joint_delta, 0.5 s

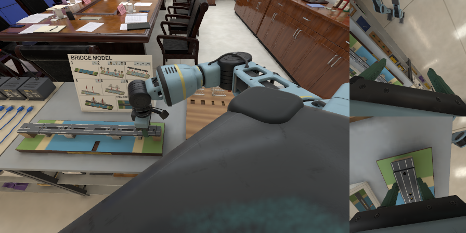R joints 93 37 -93 103 75 -80 17, 462 -155 890, 3 2 -100, -77 64 -1, 49. L joints 127 65 -81 121 -68 109 -119, 358 303 1181, 0 0 -100, 0 100 0, 110. Torso joints 478. Base. Head -38 51. Camera 124 -47 1393, 50 -39 -78, -61 -79 0

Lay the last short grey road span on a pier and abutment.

R496495500489503500499490 L500500500499500500499500 B500500500
